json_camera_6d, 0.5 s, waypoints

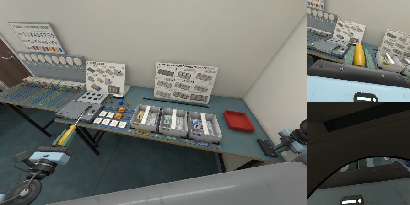R 704 266 578, -1 74 67, -21 66 -73, 5. L -387 140 468, 4 -67 74, 100 2 -3, 26. Base. Head -8 42. Camera 638, 0 -74 -67
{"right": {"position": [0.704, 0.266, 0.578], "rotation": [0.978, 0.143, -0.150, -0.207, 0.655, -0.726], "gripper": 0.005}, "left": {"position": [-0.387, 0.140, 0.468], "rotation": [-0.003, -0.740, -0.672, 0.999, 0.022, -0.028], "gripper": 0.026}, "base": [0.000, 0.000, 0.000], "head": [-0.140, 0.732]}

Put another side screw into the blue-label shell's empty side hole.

{"right": {"position": [0.637, 0.259, 0.569], "rotation": [0.884, -0.345, 0.315, 0.444, 0.411, -0.796], "gripper": 0.000}, "left": {"position": [-0.387, 0.140, 0.468], "rotation": [-0.002, -0.740, -0.672, 0.999, 0.022, -0.028], "gripper": 0.000}, "base": [0.000, 0.000, 0.000], "head": [-0.141, 0.730]}
